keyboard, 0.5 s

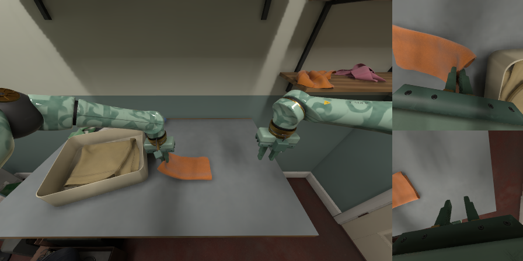R 261 389 312, 0 100 0, 100 0 -8, 31. L -138 475 363, 6 100 0, -100 6 -2, 8. Base. Head 0 40. Camera 557, 0 64 77, 100 0 0

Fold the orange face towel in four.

L> d39 r24 j7 x2
